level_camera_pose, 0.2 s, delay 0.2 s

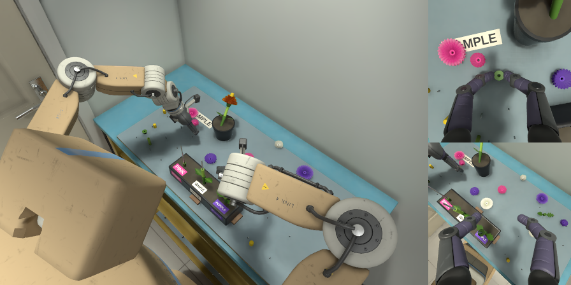R 51 715 478, 8 77 63, 99 0 -13, 67, tips 0 -42 146, 0 41 147. L -111 871 771, 28 94 20, 57 0 -82, 14, tips 0 15 146, 0 -16 146. Base. Camera 917, -3 78 63, 100 4 0
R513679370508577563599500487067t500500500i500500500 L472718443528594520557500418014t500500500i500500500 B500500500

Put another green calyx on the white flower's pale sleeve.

R535686380512576563598500481068t500499500i500501500 L475701428530594516548500412000t500497499i500505499
